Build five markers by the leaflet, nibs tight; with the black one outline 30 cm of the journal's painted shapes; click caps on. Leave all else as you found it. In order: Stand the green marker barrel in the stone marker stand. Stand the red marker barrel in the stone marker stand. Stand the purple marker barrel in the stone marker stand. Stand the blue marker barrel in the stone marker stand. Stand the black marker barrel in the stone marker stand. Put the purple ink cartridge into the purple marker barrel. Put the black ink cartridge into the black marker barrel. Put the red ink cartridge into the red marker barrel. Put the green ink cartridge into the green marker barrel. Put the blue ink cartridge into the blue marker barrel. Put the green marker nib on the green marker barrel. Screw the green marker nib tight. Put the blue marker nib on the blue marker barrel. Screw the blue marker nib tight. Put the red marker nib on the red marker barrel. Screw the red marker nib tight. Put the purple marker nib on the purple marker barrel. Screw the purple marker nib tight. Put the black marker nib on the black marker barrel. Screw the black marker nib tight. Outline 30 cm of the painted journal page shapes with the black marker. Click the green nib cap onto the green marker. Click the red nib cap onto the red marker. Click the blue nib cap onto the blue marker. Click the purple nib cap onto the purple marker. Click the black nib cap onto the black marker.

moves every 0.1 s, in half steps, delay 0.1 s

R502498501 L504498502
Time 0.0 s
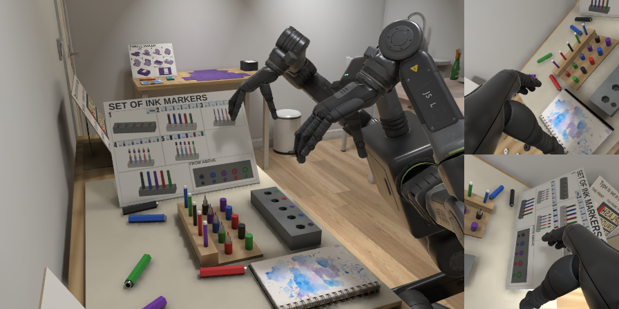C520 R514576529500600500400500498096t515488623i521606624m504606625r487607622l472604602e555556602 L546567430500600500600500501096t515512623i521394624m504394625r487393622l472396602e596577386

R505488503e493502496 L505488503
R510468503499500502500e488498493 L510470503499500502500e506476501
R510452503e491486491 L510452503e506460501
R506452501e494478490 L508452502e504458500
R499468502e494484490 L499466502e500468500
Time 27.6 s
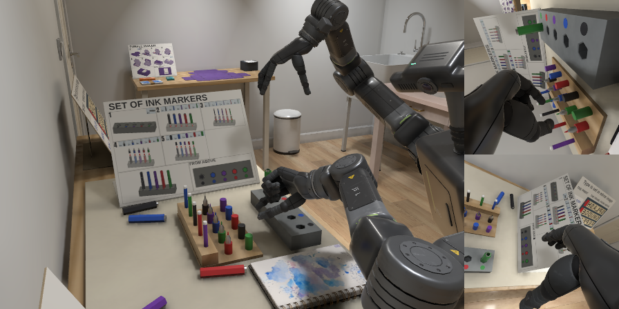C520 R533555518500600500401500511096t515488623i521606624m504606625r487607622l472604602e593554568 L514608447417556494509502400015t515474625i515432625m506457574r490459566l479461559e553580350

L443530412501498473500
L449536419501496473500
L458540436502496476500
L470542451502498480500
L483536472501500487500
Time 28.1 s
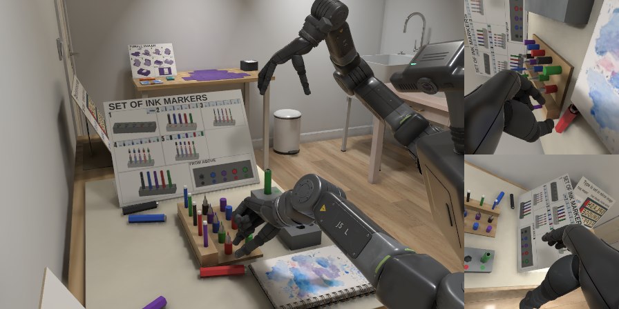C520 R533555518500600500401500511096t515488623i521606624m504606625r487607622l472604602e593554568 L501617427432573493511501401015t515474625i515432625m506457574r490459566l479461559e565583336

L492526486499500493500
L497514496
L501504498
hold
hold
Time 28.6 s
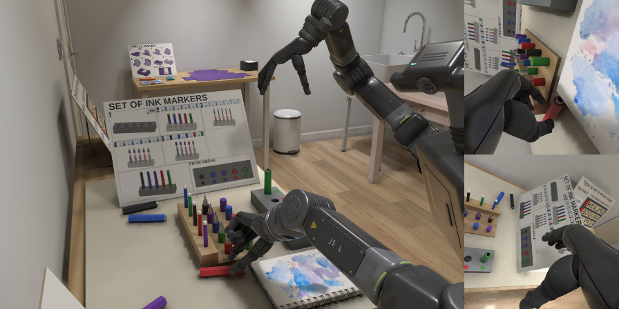C520 R533555518500600500401500511096t515488623i521606624m504606625r487607622l472604602e593554568 L499623424436576493511500401015t515474625i515432625m506457574r490459566l479461559e566585334

hold
hold
hold
L503496504
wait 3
L502512501500498500500
L502524501t500496500i500502500
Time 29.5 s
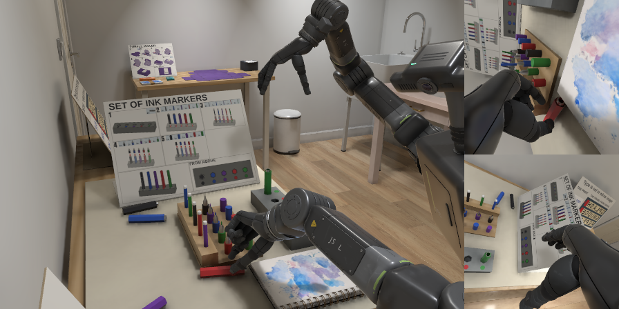C520 R533555518500600500401500511096t515488623i521606624m504606625r487607622l472604602e593554568 L499622425436576493511500401015t515474625i515432625m506457574r490459566l479461559e566585335

L502528501t500494500i500507500
L502522501i500510500
L503512499t500495500i500504500
L503504499t500498499
Lt502489497i502509497m500500499r500500499l500500499
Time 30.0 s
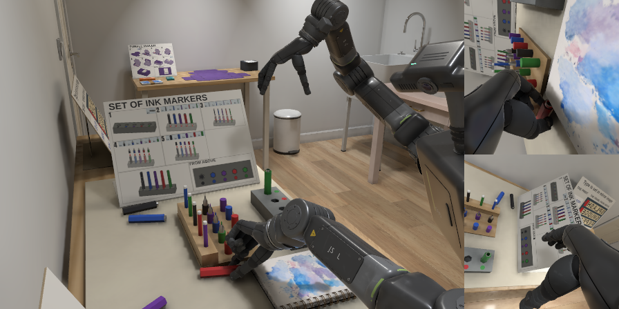C520 R534555518500600500401500511096t515488623i521606624m504606625r487607622l472604602e593554568 L500628425436576492512500401008t514470625i515437626m506457574r490459566l479461559e566588335

Lt503481493i503518493m500500497r500500497l500500497
Lt503476491i504524490l501500497
Lm500500497r500500497
Lm500500497r500500497l501499498
L503494499m500500497l501499498
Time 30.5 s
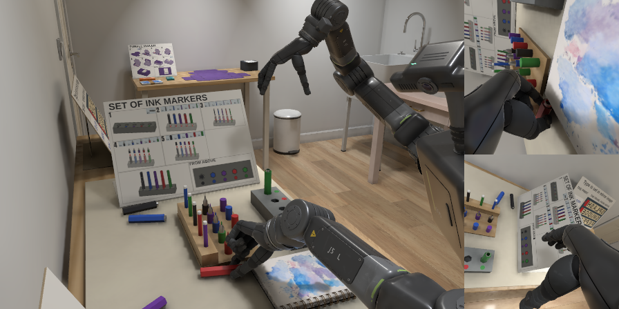C520 R533555518500600500401500511096t515488623i521606624m504606625r487607622l472604602e593555568 L499628425436576492512500401004t515467624i515439625m506456571r490459562l479461556e566588335

L503480499499500497500m500500497r500500497l500500498e498484504
L502464501501496494500m500500497r500499497l500500498
L502454505502488488500t501485495i503515495m500500497l500500498
L501452510503480481500t500491498i501509498m500500497r500499497l500499498
L502448513505476478500m500500497l500499498
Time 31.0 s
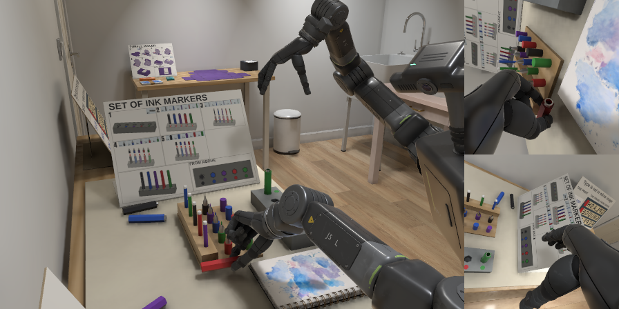C520 R533555518500600500401500511096t515488623i521606624m504606625r487607622l472604602e593555567 L500622425441580490517500402005t516467624i516439625m507456566r490459558l479460553e565584336

L503446515507474474500m500500497r500499498
L506446519508472473500t500490497m500499498l500499499
L507448524508470473500
L510452528510472474500e478460540
L512456532512472474500
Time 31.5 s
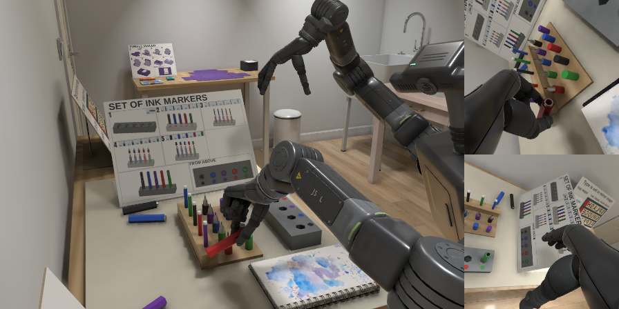C520 R533555518500600500401500511096t515488623i521606624m504606625r487607622l472604602e593555567 L501609430464592484540500409006t516468624i515439625m507455563r490458556l478459551e559576344

L513460535513472475500
L514462537515472476500
L515466540517472477500
L516470541519472478500
L518474542519472478500
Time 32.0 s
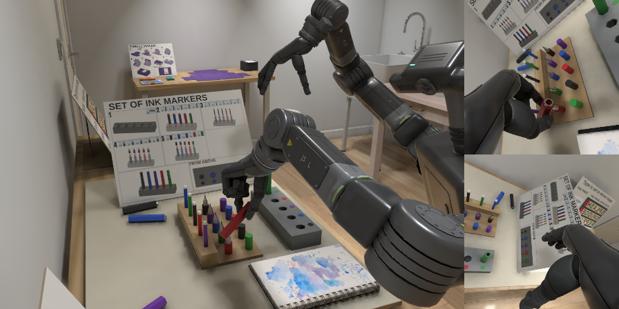C520 R533555518500600500401500511096t515488623i521606624m504606625r487607622l472604602e593555567 L505601440488599491562500421006t516468624i515439625m507455563r490458556l478458551e555569352

L518478542519472478500
L519480545520472479500
L519482545521472482500
L520486543523472483500e495490518
R503498499 L522488544525472484500
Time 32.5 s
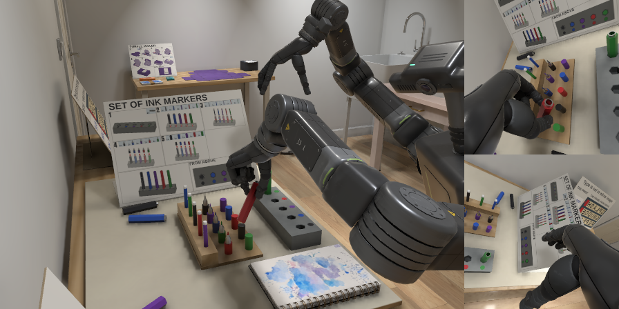C520 R533555518500600500401500511096t515488623i521606624m504606625r487607622l472604602e593555567 L510596452506599508579500439006t516468624i515439625m507455563r490458556l478458551e552566359

L522490544525472484500
L523492545526472487500
L523494545526472487500
L523496545527472488500
L523498545528472490500
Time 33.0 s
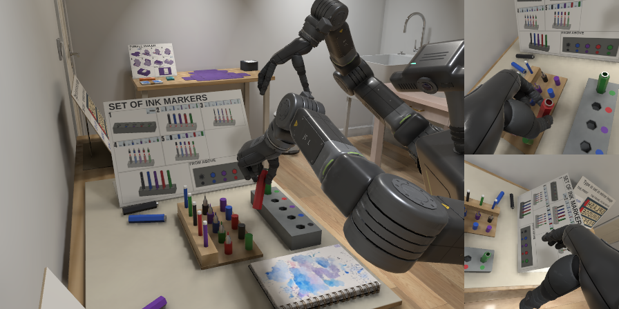C520 R533556518500600500401500511096t515488623i521606624m504606625r487607622l472604602e593554568 L516594464514594532592500460006t516468624i515439625m507455563r490458556l478458551e551565362

L523500545528472490500
L523502545528472490500e493496517
L525504546529470493500
L526504544530470496500
L526508544529472498500
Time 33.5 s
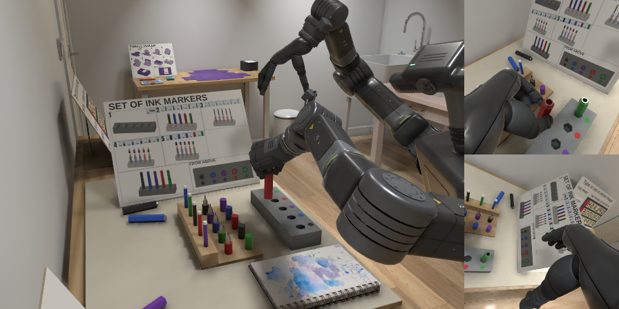C520 R533556518500600500401500511096t515488623i521606624m504606625r487607622l472604602e593555568 L521595477509582557599501484006t515468624i515439625m507455563r490458556l478458551e549565366

L525514541529472498500
L523516538526476498500
L519518528523478499500
L513520518516484500500
L509520509512490500500t499490497i502510497r499499499
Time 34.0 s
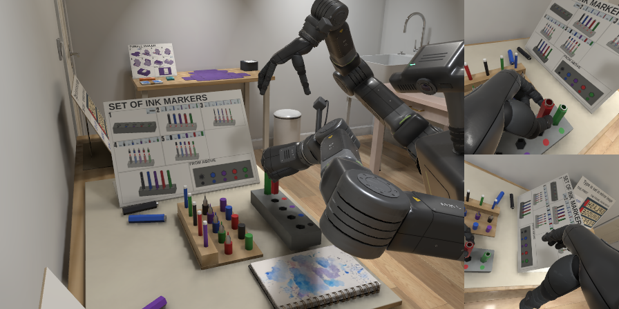C520 R533555518500600500401500511096t515488623i521606624m504606625r487607622l472604602e593555568 L526598487496567574600500506006t515468624i515439625m507455563r490458556l478458551e545568374

L505516503
L503508499e499502502
hold
hold
hold
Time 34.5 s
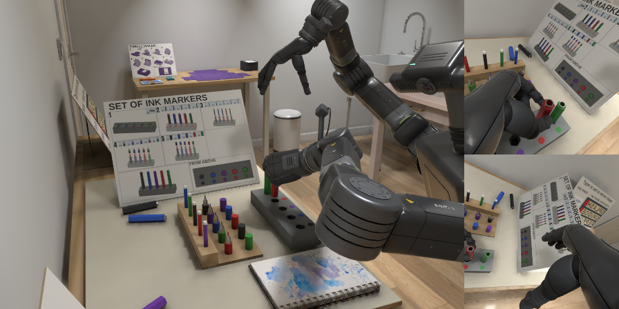C520 R534555518500600500401500511096t515488623i521606624m504606625r487607622l472604602e593555568 L526601488493564576600500509006t514468624i516439625m507455563r489457556l478458551e544570376

hold
L501498498
hold
L502498496
hold
Lt501490497
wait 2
L501500498498496499500
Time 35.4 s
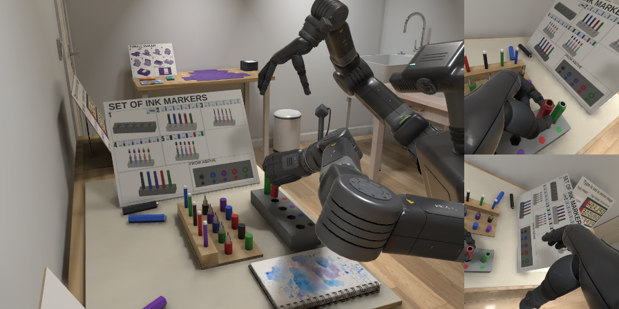C520 R534555518500600500401500511096t515488623i521606624m504606625r487607622l472604602e593555568 L526601488494565576600500508006t515468624i516439625m507455563r489457556l478458551e544570376

L501502498497494494500
L501504498494490490500
L501504498494490490500
L501506498495492493500
L503506499
